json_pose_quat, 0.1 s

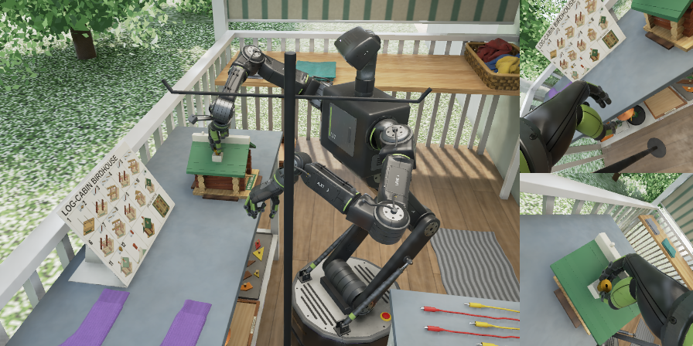R 490 -226 196, 0 0 -100, -11 -99 0, 17, tips 10 31 124, 25 61 125, 6 66 125, -10 43 56, -22 42 51. L 464 134 130, 2 3 -100, -84 54 -1, 37, tips 15 -21 124, 24 -73 125, 7 -73 125, -10 -40 66, -21 -39 60. Base. Camera 881 1113 942, -33 -78 -53, -92 40 -3
{"right": {"position": [0.490, -0.226, 0.196], "rotation": [0.002, -0.999, 0.053, 0.000], "gripper": 0.017, "thumb": [0.010, 0.031, 0.124], "index": [0.025, 0.061, 0.125], "middle": [0.006, 0.066, 0.125], "ring": [-0.010, 0.043, 0.056], "little": [-0.022, 0.042, 0.051]}, "left": {"position": [0.464, 0.134, 0.130], "rotation": [0.017, -0.477, 0.879, 0.006], "gripper": 0.037, "thumb": [0.015, -0.021, 0.124], "index": [0.024, -0.073, 0.125], "middle": [0.007, -0.073, 0.125], "ring": [-0.010, -0.040, 0.066], "little": [-0.021, -0.039, 0.060]}, "base": [0.000, 0.000, 0.000]}

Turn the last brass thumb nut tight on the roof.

{"right": {"position": [0.487, -0.227, 0.195], "rotation": [0.003, -0.998, 0.055, 0.003], "gripper": 0.003, "thumb": [0.020, 0.043, 0.121], "index": [0.023, 0.057, 0.124], "middle": [0.006, 0.059, 0.123], "ring": [-0.010, 0.042, 0.056]}, "left": {"position": [0.463, 0.133, 0.131], "rotation": [0.018, -0.477, 0.879, 0.006], "ring": [-0.010, -0.040, 0.065]}}
